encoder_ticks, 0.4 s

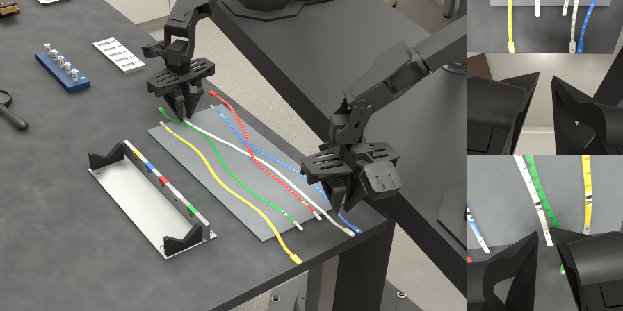R joints 46 43 74 0 63 117, 421 -101 17, 0 0 -100, 95 31 0, 17. L joints 19 -5 132 0 52 106, 322 381 101, 2 0 -100, -100 5 -2, 16. Camera 842 1137 859, -32 -74 -59, -92 39 1
2566,2540,2889,2051,2762,3383,17,2266,1989,3550,2043,2640,3258,16

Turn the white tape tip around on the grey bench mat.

2566,2539,2891,2052,2760,3383,14,2266,1989,3550,2043,2640,3258,16
